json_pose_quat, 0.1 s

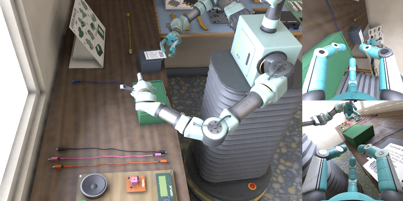R 383 -290 924, 41 91 -10, 51 -32 -80, 30, tips 0 -23 147, 20 11 146, -20 12 147. L 571 3 961, -4 -93 -37, 18 -37 91, 37, tips 0 27 147, 23 -13 146, -24 -14 146. Base. Camera 720 1084 1892, -13 -71 -69, -99 15 3
{"right": {"position": [0.383, -0.290, 0.924], "rotation": [0.579, -0.737, -0.079, -0.339], "gripper": 0.030, "thumb": [0.000, -0.023, 0.147], "index": [0.020, 0.011, 0.146], "middle": [-0.020, 0.012, 0.147]}, "left": {"position": [0.571, 0.003, 0.961], "rotation": [0.558, 0.825, 0.061, -0.068], "gripper": 0.037, "thumb": [0.000, 0.027, 0.147], "index": [0.023, -0.013, 0.146], "middle": [-0.024, -0.014, 0.146]}, "base": [0.000, 0.000, 0.000]}

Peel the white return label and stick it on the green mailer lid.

{"right": {"position": [0.369, -0.313, 0.918], "rotation": [0.551, -0.731, -0.103, -0.390]}, "left": {"position": [0.570, 0.003, 0.961], "gripper": 0.038, "index": [0.023, -0.014, 0.146], "middle": [-0.023, -0.014, 0.146]}}
